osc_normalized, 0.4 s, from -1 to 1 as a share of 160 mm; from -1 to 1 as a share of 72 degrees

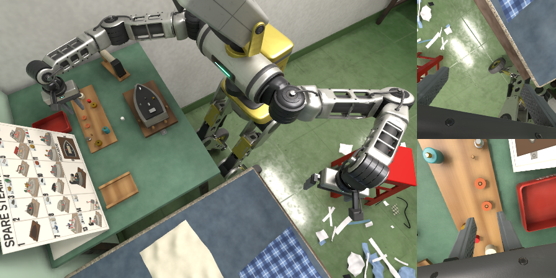R 578 -332 84, 0 0 -100, 99 -16 0, 32. L 90 479 147, 0 0 -100, 57 -82 0, 110. Base. Camera 463 395 863, -25 -35 -90, -79 61 -1

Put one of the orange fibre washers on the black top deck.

[0.004, 0.003, -0.106, 0.000, 0.000, 0.000, 0.41, 0.000, 0.000, 0.000, 0.000, 0.000, 0.000, -1.00, 0.000, 0.000, 0.000]
